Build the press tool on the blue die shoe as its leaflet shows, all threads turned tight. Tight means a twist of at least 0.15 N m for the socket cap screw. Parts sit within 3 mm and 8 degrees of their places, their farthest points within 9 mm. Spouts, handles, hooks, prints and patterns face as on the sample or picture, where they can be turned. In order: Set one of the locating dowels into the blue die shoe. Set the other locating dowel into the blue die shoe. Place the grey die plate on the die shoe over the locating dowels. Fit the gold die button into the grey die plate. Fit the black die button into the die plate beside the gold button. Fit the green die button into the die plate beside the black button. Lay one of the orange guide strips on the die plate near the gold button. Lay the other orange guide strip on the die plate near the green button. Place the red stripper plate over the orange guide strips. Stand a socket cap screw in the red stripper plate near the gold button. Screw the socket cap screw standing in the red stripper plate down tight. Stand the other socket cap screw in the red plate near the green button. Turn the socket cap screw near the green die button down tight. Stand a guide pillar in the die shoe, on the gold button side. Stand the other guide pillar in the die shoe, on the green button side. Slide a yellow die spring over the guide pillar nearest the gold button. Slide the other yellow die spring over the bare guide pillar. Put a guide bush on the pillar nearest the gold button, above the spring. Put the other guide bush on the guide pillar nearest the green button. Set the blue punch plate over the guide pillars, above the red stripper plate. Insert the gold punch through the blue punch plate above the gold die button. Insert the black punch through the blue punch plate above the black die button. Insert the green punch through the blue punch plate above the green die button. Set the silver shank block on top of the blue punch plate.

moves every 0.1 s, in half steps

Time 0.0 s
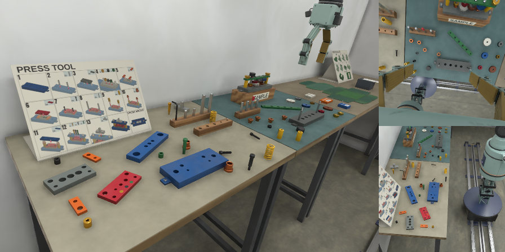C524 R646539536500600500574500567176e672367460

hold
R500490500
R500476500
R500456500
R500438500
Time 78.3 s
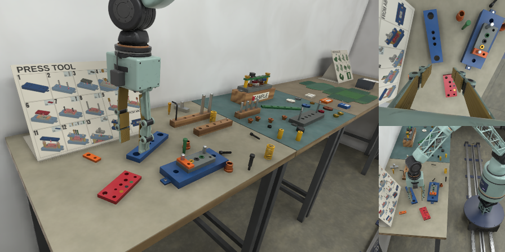C524 R468588411502600499581498441072e558433385

R377528517501482506500
R379534517503482506500
R397540512503484506500
R420544509503488506500
R454538506501494506500
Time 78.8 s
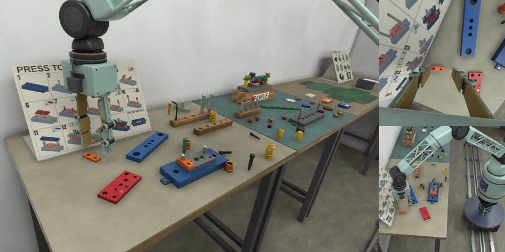C524 R441596415502600500588498453072e540456388

R480528503
R496516503
hold
hold
hold
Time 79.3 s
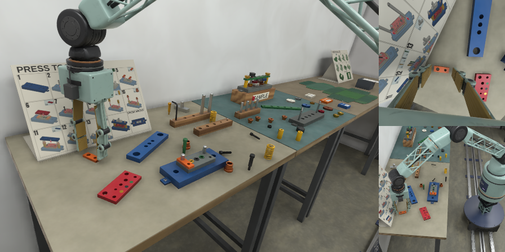C524 R439600415500600500589500453072e538458389

R498508498
R496516499
R496520499
R500516500
R500508500
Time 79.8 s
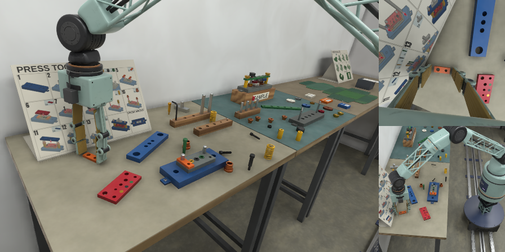C524 R438603415500600500589500453072e537460389

hold
hold
R500500500500500500473
hold
R500502500
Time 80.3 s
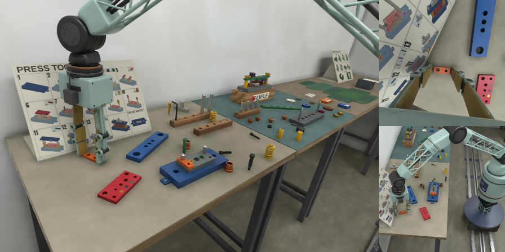C524 R438604415500600500589500453068e537460389

hold
hold
hold
hold
hold
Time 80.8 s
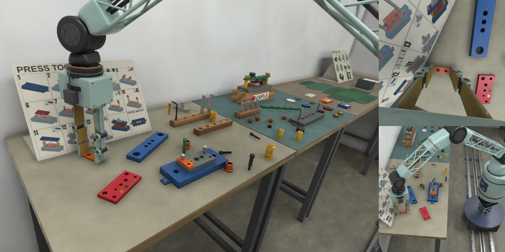C524 R438604415500600500589500453055e537460389

hold
hold
R504482499
R514462500500502500500
R551448503500506500500
R588452506500510500500
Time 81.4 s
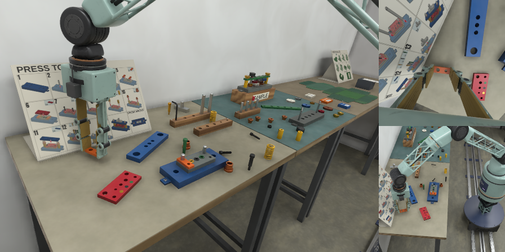C524 R442598415500600500588501452054e541453388

R616458508498512498500
R626464509498514498500
R629474511499516496500
R630476508499516494500
R628478509499514492500
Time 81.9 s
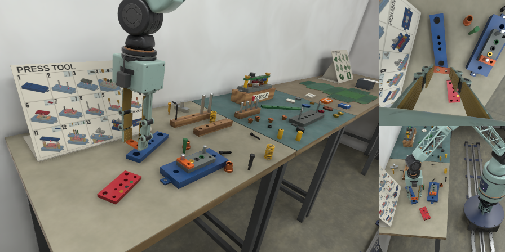C524 R474590417496600501581503441054e563429388

R629478511497514494500
R628478509497514494500
R630478508499516494500
R630482508499516494500
R629486511499514494500
